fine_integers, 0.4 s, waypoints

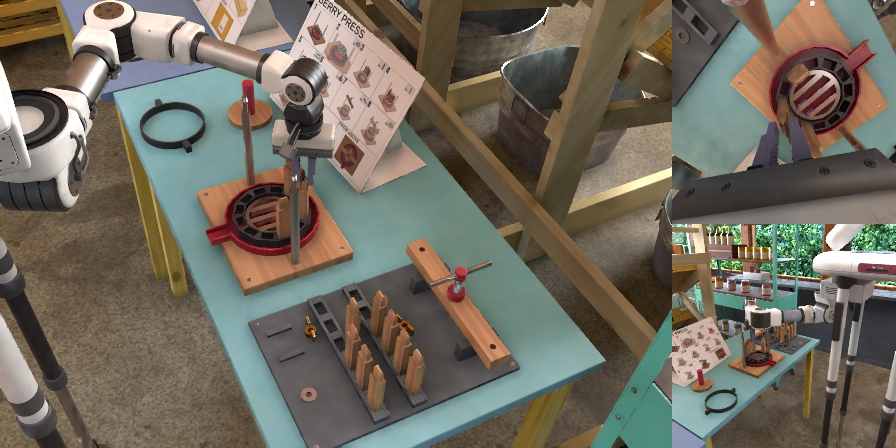R 693 64 142, -1 -1 -100, -87 50 0, 16. Base. Camera 276 -909 1135, 31 61 -73, 91 -42 3
69342,6434,14162,15697,-27122,56,1620,0,0,0

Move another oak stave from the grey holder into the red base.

70693,1445,18855,16925,-26390,71,2008,0,0,0
